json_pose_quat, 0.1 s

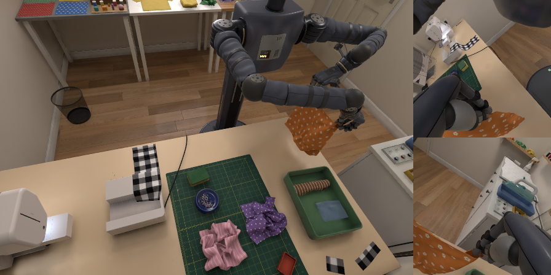R 516 167 1057, -11 5 -99, 4 100 4, 0, tips 8 53 122, 21 41 122, 11 59 130, -12 43 120, -28 49 109. L 312 173 1059, 0 0 -100, 5 100 0, 0, tips 12 -45 124, 23 -48 125, 4 -52 127, -12 -47 122, -27 -49 109. Base. Camera 874 -573 1677, -54 23 -81, 28 96 8
{"right": {"position": [0.516, 0.167, 1.057], "rotation": [0.054, -0.017, -0.998, -0.022], "gripper": 0.000, "thumb": [0.008, 0.053, 0.122], "index": [0.021, 0.041, 0.122], "middle": [0.011, 0.059, 0.130], "ring": [-0.012, 0.043, 0.120], "little": [-0.028, 0.049, 0.109]}, "left": {"position": [0.312, 0.173, 1.059], "rotation": [0.001, 0.026, 1.000, -0.001], "gripper": 0.000, "thumb": [0.012, -0.045, 0.124], "index": [0.023, -0.048, 0.125], "middle": [0.004, -0.052, 0.127], "ring": [-0.012, -0.047, 0.122], "little": [-0.027, -0.049, 0.109]}, "base": [0.000, 0.000, 0.000]}

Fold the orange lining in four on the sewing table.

{"right": {"position": [0.517, 0.183, 1.054], "rotation": [0.048, -0.017, -0.998, -0.028], "thumb": [0.019, 0.082, 0.105], "index": [0.018, 0.028, 0.115], "middle": [0.005, 0.039, 0.119]}, "left": {"position": [0.312, 0.191, 1.056], "rotation": [0.000, 0.026, 1.000, 0.000], "thumb": [0.018, -0.072, 0.110], "index": [0.019, -0.034, 0.118], "middle": [0.005, -0.042, 0.121]}, "base": [0.000, 0.000, 0.001]}
